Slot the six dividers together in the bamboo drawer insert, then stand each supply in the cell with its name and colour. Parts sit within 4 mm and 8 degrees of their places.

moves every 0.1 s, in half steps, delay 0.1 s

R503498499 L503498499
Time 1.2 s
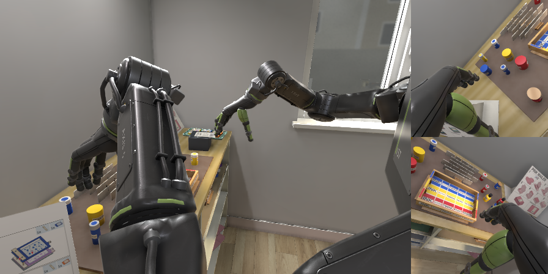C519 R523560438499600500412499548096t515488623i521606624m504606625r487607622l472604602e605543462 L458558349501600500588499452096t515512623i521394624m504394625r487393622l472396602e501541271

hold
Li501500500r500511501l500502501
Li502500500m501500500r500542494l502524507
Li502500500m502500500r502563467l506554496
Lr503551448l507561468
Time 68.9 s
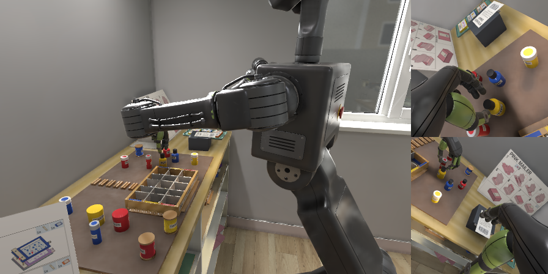C519 R534559532500600500402500522096t515488623i521606624m504606625r487607622l472604602e632527532 L451599499501600498479498402028t515474624i524432626m506432625r490460566l478461559e458540404

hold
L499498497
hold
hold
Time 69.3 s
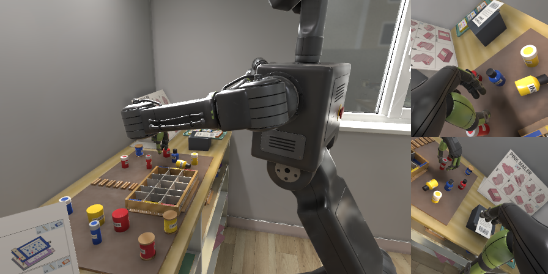C519 R534559532500600500402500522096t515488623i521606624m504606625r487607622l472604602e632527532 L451599499501600498479499402028t515474624i524432626m506432625r490460566l478461559e458540404

L507490498500498500500t500503500i500497500m500497500
L517482499500496500500t500506500i500494500m500494500e496482499
L539482504502490501500e494476500
L560488510502484501500
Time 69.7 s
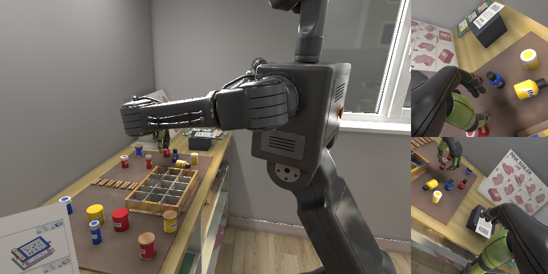C519 R534559532500600500402500522096t515488623i521606624m504606625r487607622l472604602e632527532 L454597500501600499483499401037t514479625i524427626m506427625r490460566l478461559e457536403

L580494514501480498500
L588496515501476498500
L594500516500474500500
L592500516502474501500
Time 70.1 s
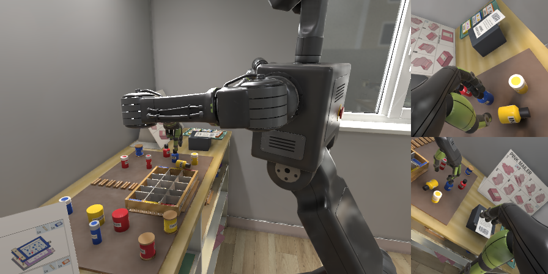C519 R534559532500600500402500522096t515488623i521606624m504606625r487607622l472604602e632527532 L473597504501600499500499400039t514480624i524426626m506426625r490460566l478461559e458532407

L578506511502478501500
L563512508501482498500
L539518504501488498500
L516520501e509506516
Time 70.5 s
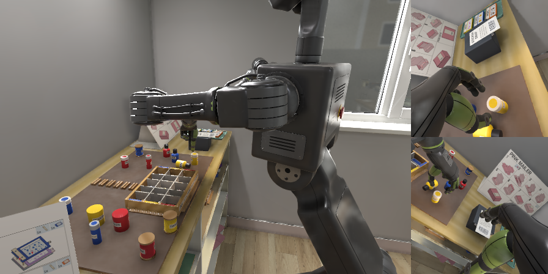C519 R535559532500600500402500522096t515488623i521606624m504606625r487607622l472604602e632527532 L486600506501600499513499401039t514480624i524426626m506426625r490460566l478461559e461535412

L504512499e506504508
Le503500505
hold
hold
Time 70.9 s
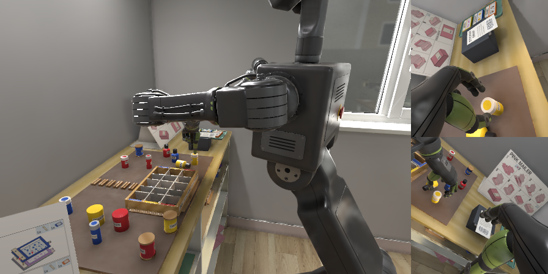C519 R534559532500600500402500522096t515488623i521606624m504606625r487607622l472604602e632528532 L487602506501600499514499401039t514480624i524426626m506426625r490460566l478461559e461534413

hold
hold
L497498495
hold
hold
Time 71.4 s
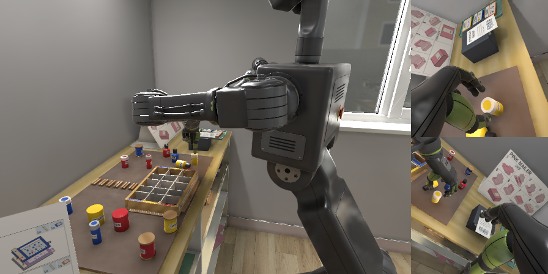C519 R534559532500600500402500522096t515488623i521606624m504606625r487607622l472604602e632527532 L486602506501600499514499401039t514480624i524426626m506426625r490460566l478461559e461534413

L501496498
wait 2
L501506498
L501514498499500502500
L501524498
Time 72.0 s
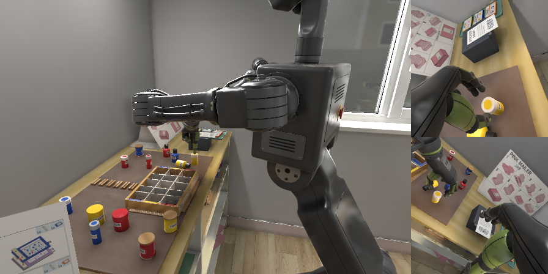C519 R534559532500600500402500522096t515488623i521606624m504606625r487607622l472604602e632527532 L486602506501600499513499401039t514480624i524426626m506426625r490460566l478461559e461535413

L501526498t501494500i500506500m500505500
L501522496
L501512496t500494500i500507500m500505500
L501506498t500495500i500507500m500505500
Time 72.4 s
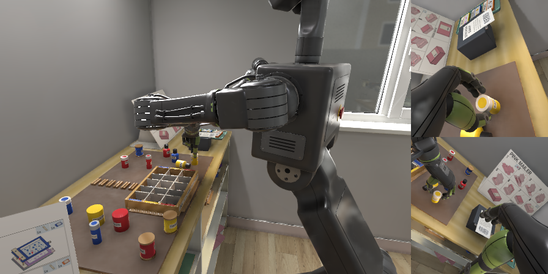C519 R534559532500600500402500522096t515488623i521606624m504606625r487607622l472604602e632527532 L486607506500600499513499401031t515476625i524430626m506430625r490460566l478461559e462538414

L501504498t500501500i500502500m500505500
Lt500499500i500503499m500501500
Lt501493498i499504498m500501499
Lt501487497i499506498m500503498r500500497l501500498
Lt501485496i499507498m500505498
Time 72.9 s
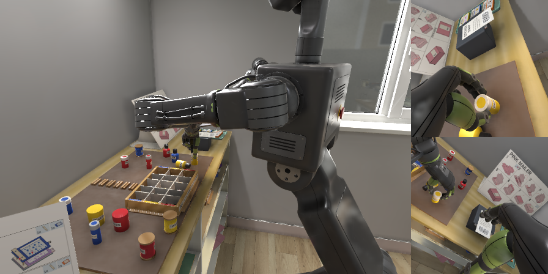C519 R534559532500600500402500522096t515488623i521606624m504606625r487607622l472604602e632528532 L486608507500600499513499401026t515475624i524434625m506433625r490460566l478461559e462539414

L501498496r500500497l501500497
L501486496r500500497
L499468496t501487497i499508499l501500498
L498442493r500500497l500500498
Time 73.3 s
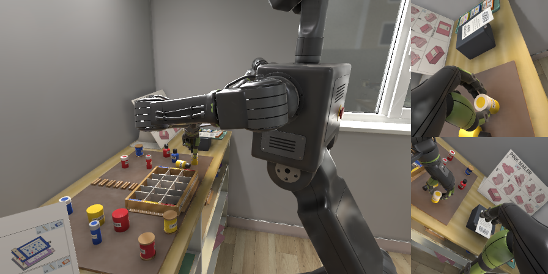C519 R534559532500600500402500522096t515488623i521606624m504606625r487607622l472604602e632528532 L486607506500600499513499401025t515474624i524434625m506433625r490460562l479461556e462537414

L495428484
L484436459t502487497i498508498r500499497l500500498e475458462
L473454434e468468439
L461472413r500499498l500499498e465478421
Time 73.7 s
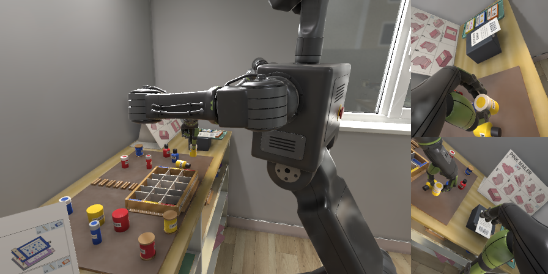C519 R535559532500600500402500522096t515488623i521606624m504606625r487607622l472604602e632527532 L484594501500600499513499401025t514474624i524434626m506433625r490460559l479460554e457529405

L459488402e468488407
L459496396e473492398
L458496398r500499499l500499499e481490399
L458500398e489492395
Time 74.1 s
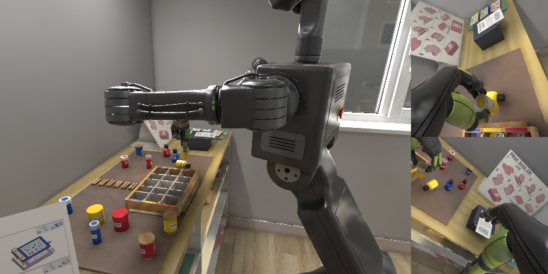C519 R534559532500600500402500522096t515488623i521606624m504606625r487607622l472604602e632527532 L475592480500600499514499401025t515474624i524434626m506433625r490459557l478459552e451527383

L458498399e496488393
L463506408r499499499
L469514422
L480522451
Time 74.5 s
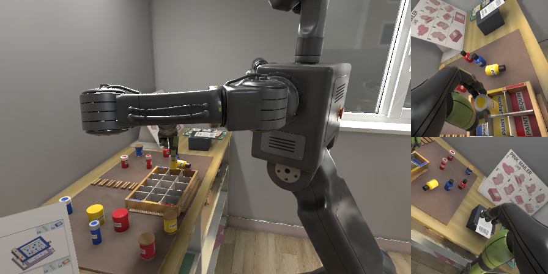C519 R534559532500600500402500522096t515488623i521606624m504606625r487607622l472604602e632527532 L467593460501600500514499401025t515474624i524434626m506433625r490458556l478459551e451526362

L492526478
L497518495
hold
hold
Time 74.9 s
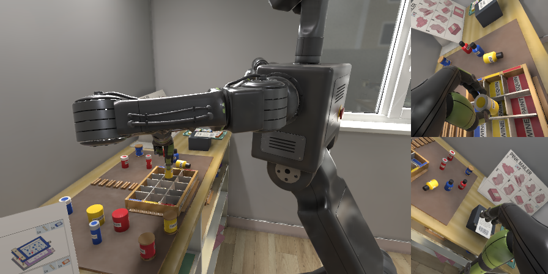C519 R534559532500600500402500522096t515488623i521606624m504606625r487607622l472604602e632528532 L465597455501600499514499401025t515474624i524434626m506433625r490458556l478459551e451528360

hold
hold
hold
L501504496504498495500
L499510496507498492500
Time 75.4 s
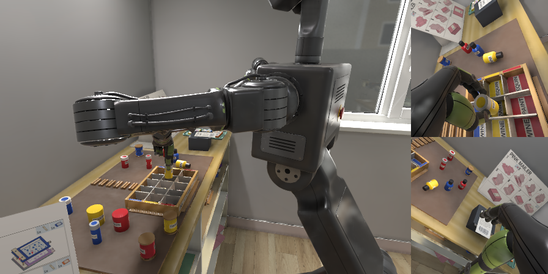C519 R534559532500600500402500522096t515488623i521606624m504606625r487607622l472604602e632527532 L465597455501600499514499401025t515474624i524434626m506433625r490458556l478459551e452528360

L499520496504500493500
L501528498
L503530499
L503526499
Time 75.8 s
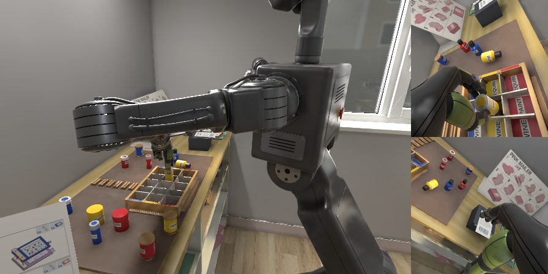C519 R534559532500600500402500522096t515488623i521606624m504606625r487607622l472604602e632527532 L465602455505600502514501401025t515474624i524434626m506433625r490458556l478459551e452532359

L501516498
L501508498t502490498i499506498m500504499
L501504498t501497500i500502500m500501500
L501504498t500501500i500499500m500499500
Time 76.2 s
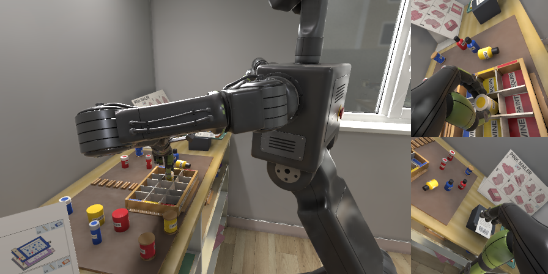C519 R534559532500600500402500522096t515488623i521606624m504606625r487607622l472604602e632527532 L465606455505600502514501401026t515474624i524434626m506433625r490458556l478459551e452533360

Lt500503500i500497500m500497500
Lt500505500i500495500m500495500
hold
Lt500502500i500495500m500498500r500501502l500501502
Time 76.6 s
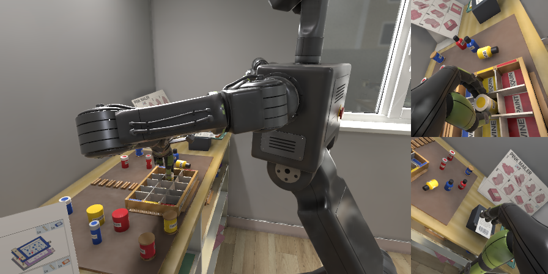C519 R534559532500600500402500522096t515488623i521606624m504606625r487607622l472604602e632527532 L465607455505600502514501401034t515478625i524430626m506429625r490458556l478459551e452534360

L501496498i500497499r500501504l501503503
L501484496i500499499r501503505l501502505
L503468499501500503500t500504500i500496499m500495500r500501506
L504458512499504508500l501500503e495474515
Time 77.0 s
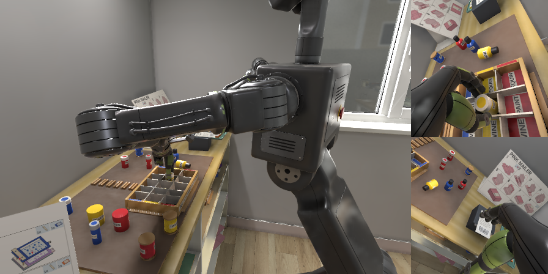C519 R534559532500600500402500522096t515488623i521606624m504606625r487607622l472604602e632527532 L465605455505600502514501401037t515479624i524427625m506428625r490460561l479461555e452532359

L509456528498510518500r500499503l500500502
L518466554497520535500m500499500r500500502l500500502
L526482574496528549500r500500502l500500502
L528498585500532557500
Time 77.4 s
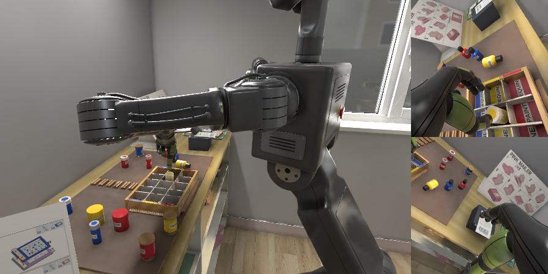C519 R534559532500600500402500522096t515488623i521606624m504606625r487607622l472604602e632527532 L467597464486599501503501400045t515483624i524423625m506423625r490460565l478461558e450529373

L527508585504532556500e509514606
L527514583508532558500e517524601
L527514578511530556500e523532590
L525518571513528551500e524534573
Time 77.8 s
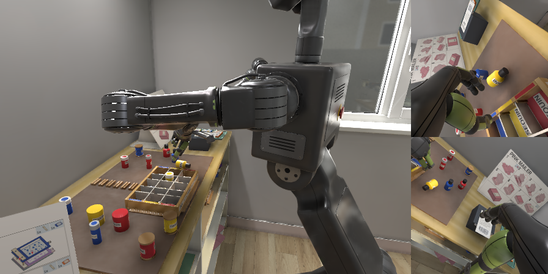C519 R534559532500600500402500522096t515488623i521606624m504606625r487607622l472604602e632527532 L471599483447584511478500402045t515483624i524423625m506423625r490460566l478461559e453534395

L520524559513524542500
L511526537510516527500
L504526514506508513500
L501516503
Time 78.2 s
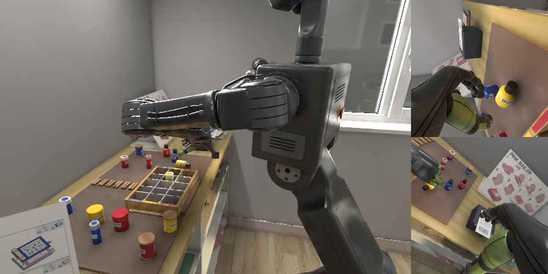C519 R535559532500600500402500522096t515488623i521606624m504606625r487607622l472604602e632527532 L474603495431567525465499406045t515483624i524423625m506423625r490460566l478461559e457539403

hold
hold
hold
L500506494500502500500
L501516490500504500500
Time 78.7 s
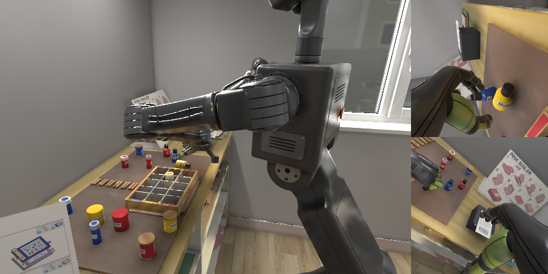C519 R534559532500600500402500522096t515488623i521606624m504606625r487607622l472604602e632527532 L474605496430566528463500407045t515483624i524423625m506423625r490460566l478461559e458542403

L501526492
L501532496
L503532497
L501528498e507514504
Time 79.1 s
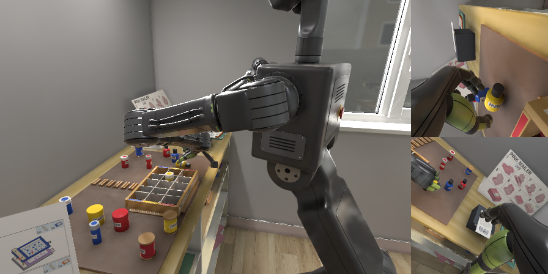C519 R534559532500600500402500522096t515488623i521606624m504606625r487607622l472604602e632527532 L474612495430566528462499408045t515483624i524423625m506423625r490460566l478461559e459547402

L501520498
L499510497
L499506496
hold
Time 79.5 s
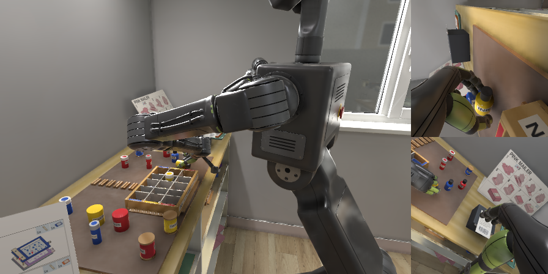C519 R534559532500600500402500522096t515488623i521606624m504606625r487607622l472604602e632527532 L474616495430566529462499408045t515483624i524423625m506423625r490460566l478461559e460548402

hold
Lt500495500i500504500m500505500
hold
Lt500495500i500504500m500505500
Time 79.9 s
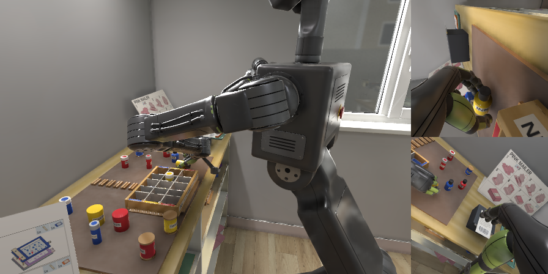C519 R534559532500600500402500522096t515488623i521606624m504606625r487607622l472604602e632527532 L474616495430566529462499408041t515481625i524425625m506425625r490460566l478461559e460548402

Lt500495500i500504500m500505500
Lt500496500i500504500m500505500
Lt500496500i500504500m500505500
Lt500501500i500504501m500499500
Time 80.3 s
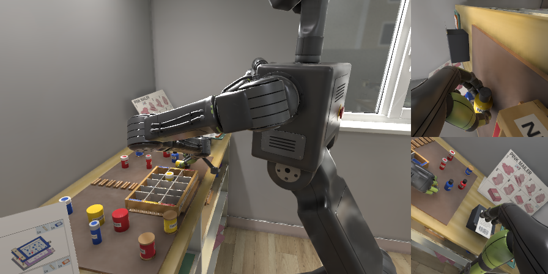C519 R534559532500600500402500522096t515488623i521606624m504606625r487607622l472604602e632527532 L474616495430566529462499408031t515477625i524430625m506431626r490460566l478461559e460548402

Lt500497499i499500500m500501499
L501498498t501491498i499501499m500504498r500500499l500500499
Lt501486497i499504498m500507498r500500497l501500497
Lt501486497i499506499
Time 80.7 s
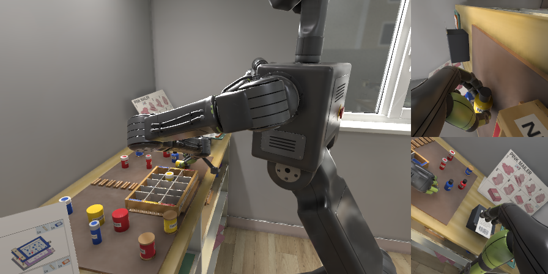C519 R534559532500600500402500522096t515488623i521606624m504606625r487607622l472604602e632527532 L474616495430566529462499408030t515475624i524430625m506431625r490460565l478461558e460548402

Lr500500497l501499497
Lt501488497r500500497l501499497
hold
Lr500500497l500500498
L501496498
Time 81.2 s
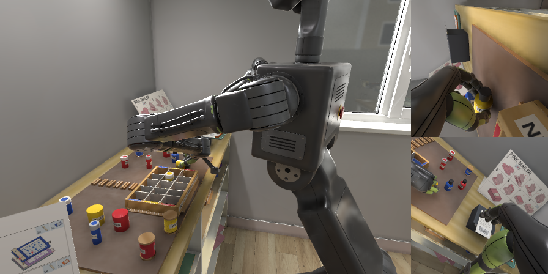C519 R534559532500600500402500522096t515488623i521606624m504606625r487607622l472604602e632527532 L474616495430566529462499408029t515475624i523430625m507431625r490460560l479460554e460548402

L501482498m499507498r500499497l500500498
L501468498499498496500
L499462497493492483500
L496464499487484468500t500488497r500499498l500499499
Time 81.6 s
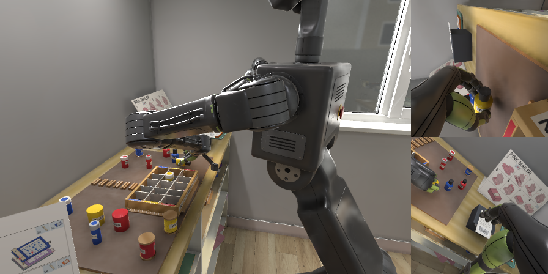C519 R534559532500600500402500522096t515488623i521606624m504606625r487607622l472604602e632527532 L474611495433570525464499407029t515475624i523430625m506432625r490459558l479460552e458544402

L497472501484478454500
L497484501483474444500e494462506
L496492501486474441500r499498499l500499499e494470500
L494494498489472439500e494480494
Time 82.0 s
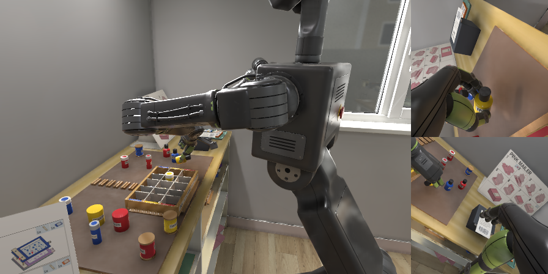C519 R534559532500600500402500522096t515488623i521606624m504606625r487607622l472604602e632527532 L474608495462592506481499402029t515475624i523430625m506432625r490458556l478459551e457536403

L495496496492470436500
L493496496496472437500
L494498494499472439500
L494500494502472437500
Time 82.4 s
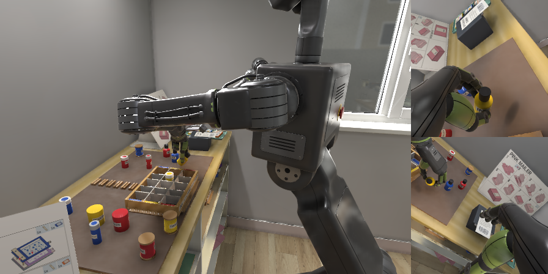C519 R534559532500600500402500522096t515488623i521606624m504606625r487607622l472604602e632527532 L475608494507600499503499400029t515475624i523430625m506431625r490457556l478458551e455537399

L494502494504472436500
L494502492508472437500
L497504491511472442500
L497508491512476451500
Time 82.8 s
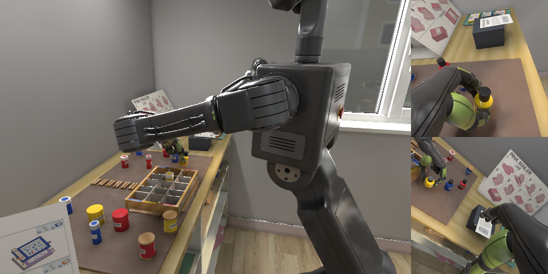C519 R534559532500600500402500522096t515488623i521606624m504606625r487607622l472604602e632527532 L475608494550586511524499403029t515475624i523430625m506431625r490457556l478458551e456548391

L498514493509484467500
L499518496505492485500
L503512497502498494500
hold
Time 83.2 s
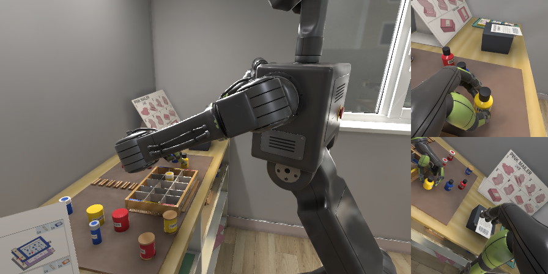C519 R534559532500600500402500522096t515488623i521606624m504606625r487607622l472604602e632527532 L475611493562577519531499405029t514475624i523430625m506431625r490457556l478458551e459556388

hold
hold
L499500496506500500500t500489497i500506498
L499502496511500499500
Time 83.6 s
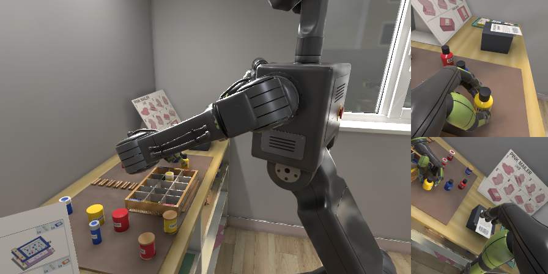C519 R534559532500600500402500522096t515488623i521606624m504606625r487607622l472604602e632527532 L475612493562576520531500405029t514475624i523430625m506432625r490457556l478458551e459557387

L499504496
L501506496
L501506498
L501504498t500491498i500504499m500504498
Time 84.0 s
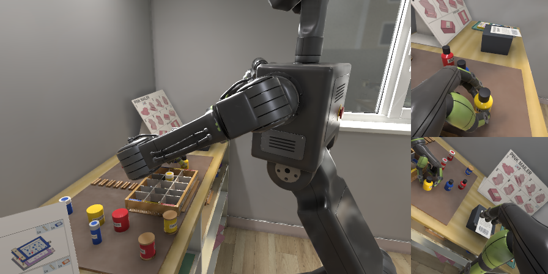C519 R534559532500600500402500522096t515488623i521606624m504606625r487607622l472604602e632527532 L475613493562575522531503405029t514475624i524431625m506432625r490457556l478458551e460559387

Lt500497500i500501500m500502500
L501500496t500501500i500499500m500499500
Lt500503500i500497500m500497500
Lt500505500i500495500m500495500
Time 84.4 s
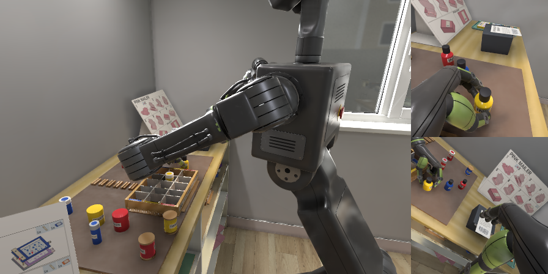C519 R534559532500600500402500522096t515488623i521606624m504606625r487607622l472604602e632527532 L475614493562575522531503405033t514477624i524429625m506430625r490457556l478458551e460560387

Lt500507500i500492500m500492500r500502504l500501504
Lt501505500i500496500m500494500l500501503
Lr500502507l501502505
Lr500501504l500500503
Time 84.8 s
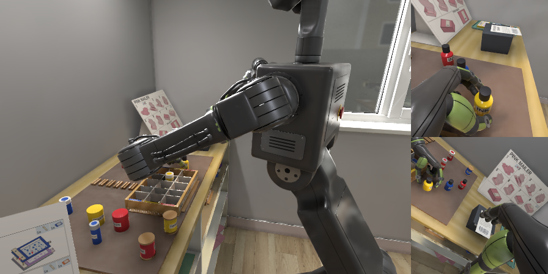C519 R534559532500600500402500522096t515488623i521606624m504606625r487607622l472604602e632527532 L475614493562575522531503405045t514483624i524423625m506423625r490459559l478459554e460560387

Lr500500504l500499503
Lr500500502l500500502
Lr500500502
Lr500500502
L501494498l501500501
L501482498r500501501l501500501
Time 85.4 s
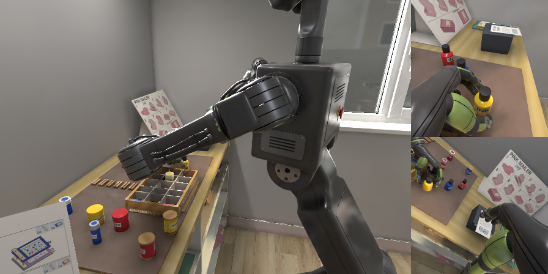C519 R534559532500600500402500522096t515488623i521606624m504606625r487607622l472604602e632527532 L475614493562575522531503405045t515483624i524423625m506423625r490459565l478460558e460559387

L501466498e488476498
L501446498501500503500l500501501e480460496
L503434499500502506500t500495500i500504500m500505500
L504446499494510519500
